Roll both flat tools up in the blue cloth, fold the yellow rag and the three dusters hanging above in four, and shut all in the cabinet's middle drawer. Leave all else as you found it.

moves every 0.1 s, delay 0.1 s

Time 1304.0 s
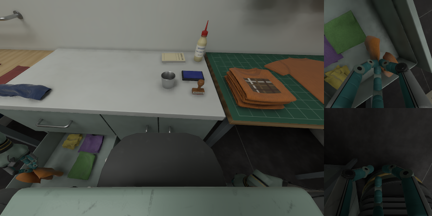C551 R606694261500600500451500413024t500480647i518510646m483510647e642582233 L342648274509595471494471404000t500510647i505497648m495495648e358567230 E500552

hold
hold
hold
hold
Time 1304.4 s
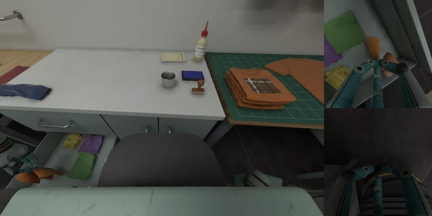C551 R606694261500600500451500413024t500480647i518510646m483510647e642582233 L342648274509595471494471404000t500510647i505497648m495495648e358567230 E500552

hold
hold
hold
hold
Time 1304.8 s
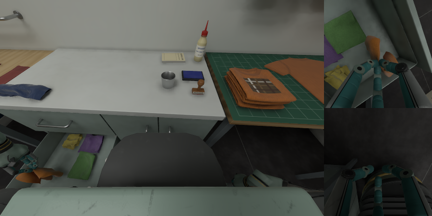C551 R606694261500600500451500413024t500480647i518510646m483510647e642582233 L342648274509595471494471404000t500510647i505497648m495495648e358567230 E500552

hold
hold
hold
hold
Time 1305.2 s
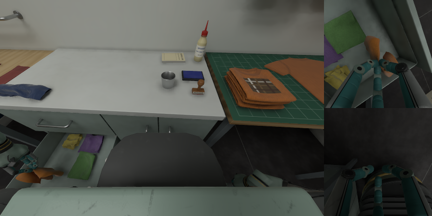C551 R606694261500600500451500413024t500480647i518510646m483510647e642582233 L342648274509595471494471404000t500510647i505497648m495495648e358567230 E500552

hold
L501500496
L500501493499500501500
L500503488498500501500
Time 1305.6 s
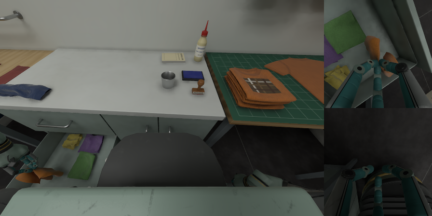C551 R606694261500600500451500413024t500480647i518510646m483510647e642582233 L342649274509595470494471405000t500510647i505497648m495495648e358567229 E500552

L500505485497500500500
L500508483496500500500
L500510483496500500500
L500512485496500500500
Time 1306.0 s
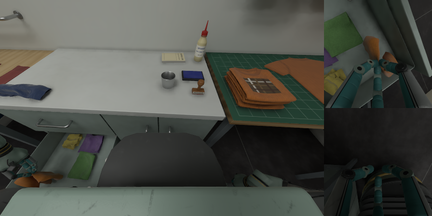C551 R606694261500600500451500413024t500480647i518510646m483510647e642582233 L342651269509594467494467406000t500510647i505497648m495495648e358568228 E500552

L500514488496500500500
L500515493496500501500
L500517498
L500517503
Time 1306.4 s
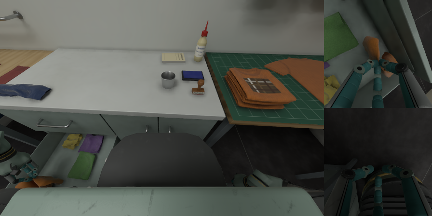C551 R606694261500600500451500413024t500480647i518510646m483510647e642582233 L342657266508592463494463407000t500510647i505497648m495495648e358570230 E500552

L500518506500500500500
L500515509502500500500
L501512511505500500500
L501509514507500500500e504516501
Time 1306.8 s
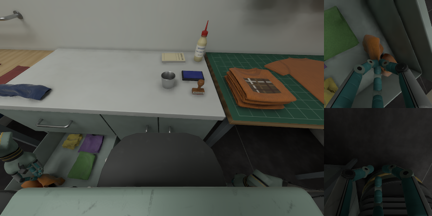C551 R606694261500600500451500413024t500480647i518510646m483510647e642582233 L342662269508593464494464407000t500510647i505497648m495495648e359574232 E500552

L501507517507500501500e505515500
L501505520507500501500
L502505521507500501500
L502504522508500501500
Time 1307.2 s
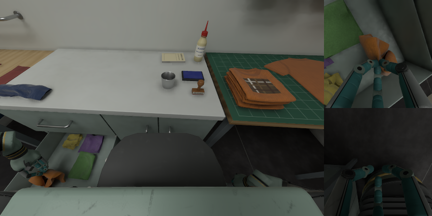C551 R606695261500600500451500413024t500480647i518510646m483510647e642582233 L342665275508595471494471404000t500510647i505497648m495495648e361579233 E500552

L502505521508500500500
L501504520509499500500
L501504520509499500500
L501504519510499501500
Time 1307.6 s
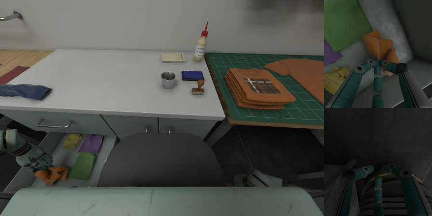C551 R606695261500600500451500413024t500480647i518510646m483510647e642582233 L342667282508598480494480402000t500511647i505497648m495496648e362582234 E500552

L501504519510500501500
L502504518510500501500
L502504517509500500500
L501503516509500500500
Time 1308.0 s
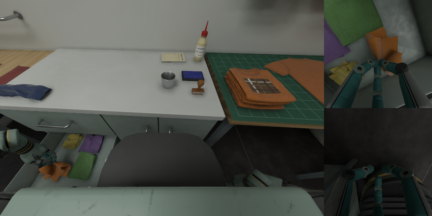C551 R606695261500600500451500413024t500480647i518510646m483510647e642582233 L343668288507599489495490401000t500511647i505497648m495496648e363585233 E500552

L501503513507500500500
L501502510506500500500
L500500507
hold
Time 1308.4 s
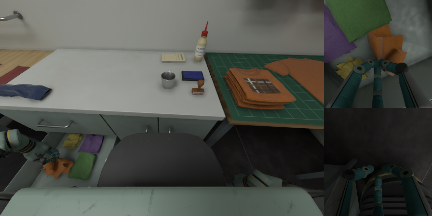C551 R606695261500600500451500413024t500480647i518510646m483510647e642582233 L343670293507600497495498400000t500511647i505497648m495496648e365588233 E500552

hold
L501499500
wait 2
L501500502502500500500
L500502504504500500500
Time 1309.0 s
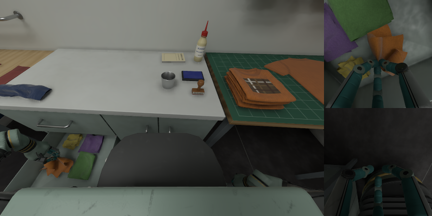C551 R606695261500600500451500413024t500480647i518510646m483510647e642582233 L343670293507600498495498400000t500511647i505497648m495496648e365589233 E500552

L500504508506499500500
L500506510508499501500
L500508512509499501500
L500510511510500501500
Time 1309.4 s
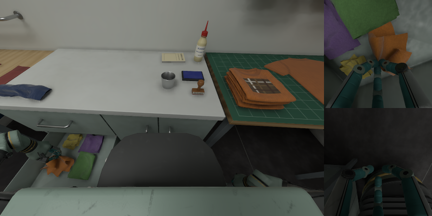C551 R606695261500600500451500413024t500480647i518510646m483510647e642582233 L343672296507600504496505400000t500511647i505497648m495496648e366591233 E500552

L500512510510500500500
L500512510510500500500
L500514509509500501500
L500514509508499501500
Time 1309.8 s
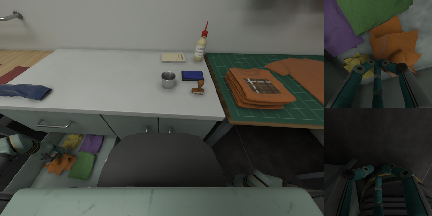C551 R606695261500600500451500413024t500480647i518510646m483510647e642582233 L343676300506599515495515401000t500511647i505497648m495496648e368596231 E500552

L500516508507500501500
L500517506507500501500
L500515505506500501500
L500512503
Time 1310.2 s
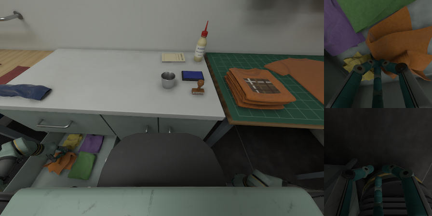C551 R606695261500600500451500413024t500480647i518510646m483510647e641582233 L343682303505597524495524403000t500511647i505497648m495496648e373602231 E500552

L500506502503499501500
L500503500
hold
L500501499500500500500
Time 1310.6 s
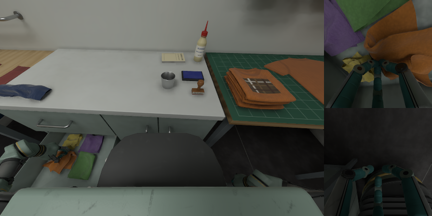C551 R606695261500600500451500413024t500480647i518510646m483510647e641582233 L342683304504596526496526404000t500511647i505497648m495496648e374604231 E500552

hold
hold
hold
hold
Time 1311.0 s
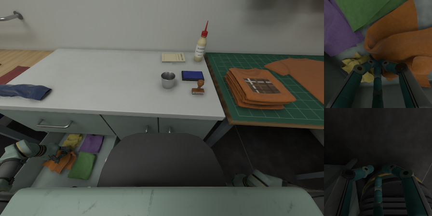C551 R606695261500600500451500413024t500480647i518510646m483510647e641582233 L343684304505596526496526404000t500511647i505497648m495496648e374604231 E500552

hold
L500498500
L500498501t500486492i482510487m517511487
L500497502t500498496i497502494m502503494
L500496502501500500500t500508499i511494498m490495498
L500496502t500510500i513492499m487494499
L500495502t500510501i513492501m487493501
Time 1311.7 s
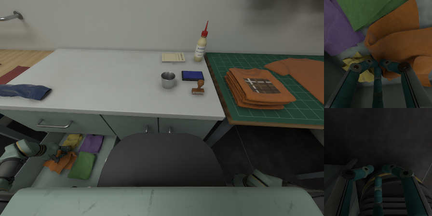C551 R606695261500600500451500413024t500480647i518510646m483510647e641582233 L343683304505596526496526404009t500515646i509495645m490494645e374604232 E500552

L501496502t500504500i507496501m493497501
L501495503501500500500i502499501m498499501
hold
L500496502
